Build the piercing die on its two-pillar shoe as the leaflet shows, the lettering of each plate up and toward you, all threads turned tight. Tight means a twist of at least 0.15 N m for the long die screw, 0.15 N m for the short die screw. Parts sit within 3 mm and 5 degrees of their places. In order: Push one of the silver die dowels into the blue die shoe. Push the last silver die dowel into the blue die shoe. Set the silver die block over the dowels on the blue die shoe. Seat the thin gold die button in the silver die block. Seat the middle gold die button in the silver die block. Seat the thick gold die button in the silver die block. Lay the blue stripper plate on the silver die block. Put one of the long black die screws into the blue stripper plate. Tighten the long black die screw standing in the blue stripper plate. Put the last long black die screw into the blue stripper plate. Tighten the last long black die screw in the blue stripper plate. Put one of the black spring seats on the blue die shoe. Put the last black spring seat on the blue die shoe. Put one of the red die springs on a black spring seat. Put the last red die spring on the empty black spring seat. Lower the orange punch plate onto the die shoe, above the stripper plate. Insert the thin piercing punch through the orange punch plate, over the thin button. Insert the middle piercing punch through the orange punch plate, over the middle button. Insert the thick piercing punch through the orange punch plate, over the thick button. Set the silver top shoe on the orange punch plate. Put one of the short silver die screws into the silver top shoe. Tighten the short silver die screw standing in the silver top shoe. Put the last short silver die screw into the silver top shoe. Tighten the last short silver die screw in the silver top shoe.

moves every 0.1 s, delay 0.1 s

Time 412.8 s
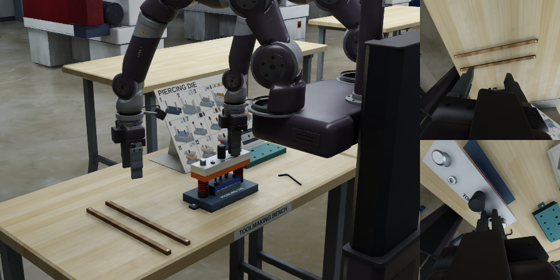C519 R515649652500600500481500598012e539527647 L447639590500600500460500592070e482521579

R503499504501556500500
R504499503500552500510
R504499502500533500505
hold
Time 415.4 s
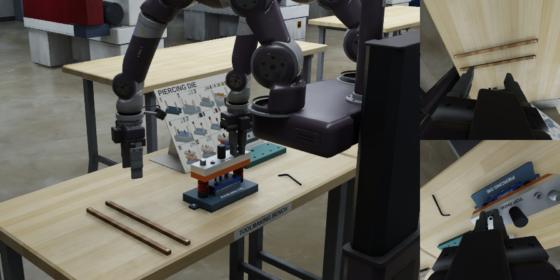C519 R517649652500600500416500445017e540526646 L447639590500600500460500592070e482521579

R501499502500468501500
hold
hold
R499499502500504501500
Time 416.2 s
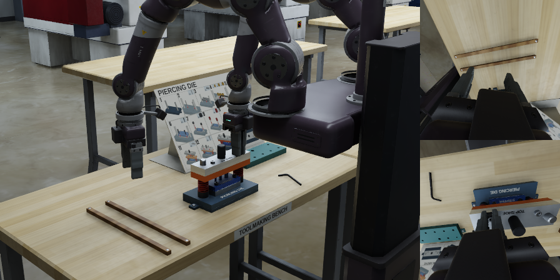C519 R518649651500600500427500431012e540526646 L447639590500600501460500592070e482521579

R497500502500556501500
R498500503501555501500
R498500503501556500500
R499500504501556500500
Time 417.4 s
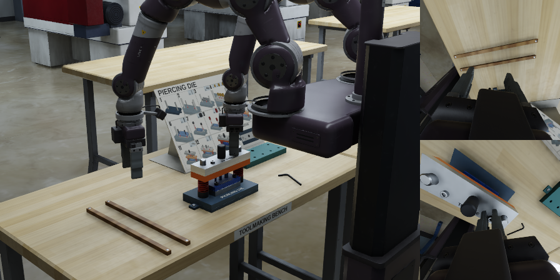C519 R514649653499600500511500599012e539527647 L447639590500600500460500592070e482521579

R504499502500533500505
R505499501501509499500
R506500500501481499500
R502499498500458500500
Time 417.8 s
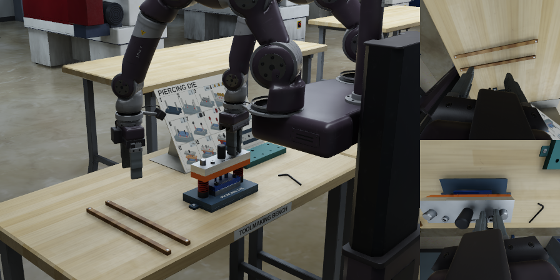C519 R515649654500600500555500583017e540527647 L447639590500600500460500592070e482521579

R500499498500447500500
R500500498500445500500
R500500498500446500500
R499499499500446501500
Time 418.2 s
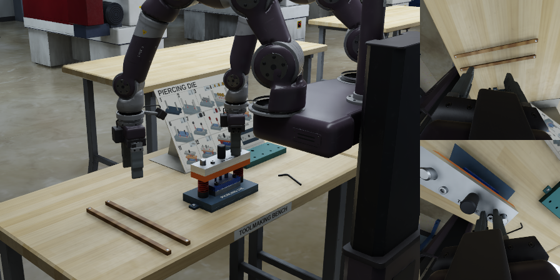C519 R516649652501600500488500599016e539527647 L447638590500600500460500592070e482521579

R502500499500445500500
R503499498500445500500
R504499498500446500500
R505499498500446500500
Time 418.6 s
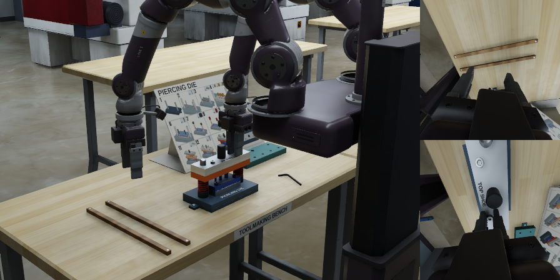C519 R515649652500600500419500559017e539527646 L447639590500600500460500592070e482521579

R505499499500445500500
R504499500500445500500
R504500501500446500500
R504500502499446500500
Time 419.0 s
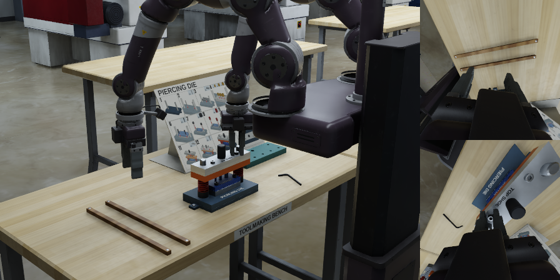C519 R517649651500600500402500482017e539527646 L447639590500600500460500592070e482521579

R503499502499446500500
R503499502500449501483
R501499502500468501500
R500499503500488500500
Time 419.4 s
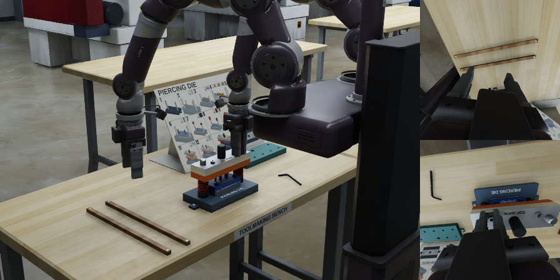C519 R518649651500600500443500418012e540526646 L447638590500600500460500592070e482521579

R500499502
R500499502500504501500
R499499501501524501500
R498499500501544501500
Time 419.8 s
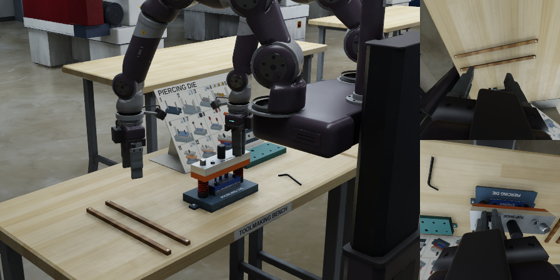C519 R518649652500600499451500413012e540526647 L447639590500600500460500592070e482521579

R498499500501553500500
R498499501501555500500
R498499502501556501500
R498499502501556501500
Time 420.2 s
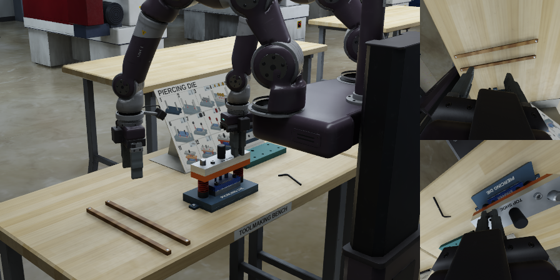C519 R517649651500600500406500465012e539527646 L447639590500600500460500592070e482521579

R498499503501556500500
R498499504500556500500
R499499504501556500500
R500499505501556500500
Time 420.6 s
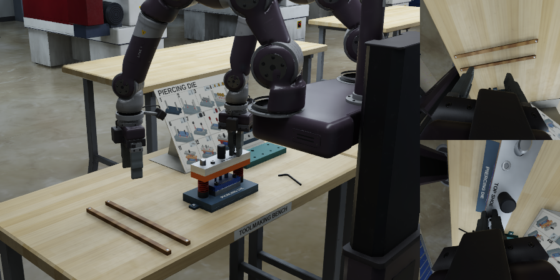C519 R515649651500600499410500545012e539527646 L447639590500600500460500592070e482521579

R501499505501555500500
R501499505501556500500
R502499505501556500500
R503499505501555500500
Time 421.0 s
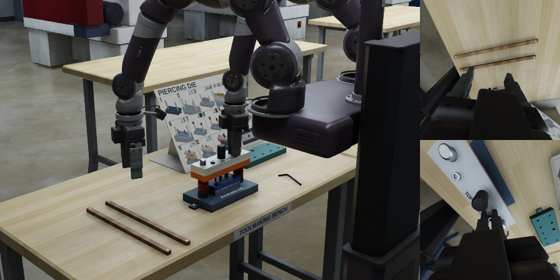C519 R514650652500600500471500596012e539527647 L447639590500600500460500592070e482521579

R504499504500555499500
R504499504500552499510
R504499502501533500505
R503499501501513500500
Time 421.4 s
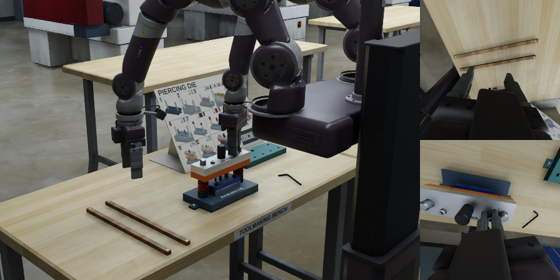C519 R515650653500600499548501588017e539527648 L447639590500600500460500592070e482521579

hold
hold
hold
hold
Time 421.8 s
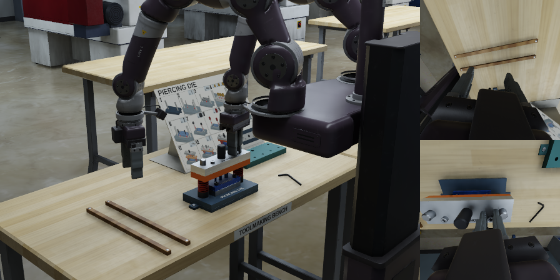C519 R515650654500600500557500582016e539527647 L447639590500600500460500592070e482521579

R501499500500478500500
R501499499500455500500
R501499498500445500500
R500499498500445500500
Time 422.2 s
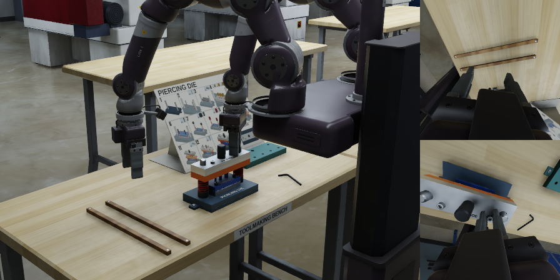C519 R515650653500600500518500598016e539527647 L447638590500600500460500592070e482521579

R500499498500445500500
R498499499500444501500
R499499500500444501500
R503500499500445500500
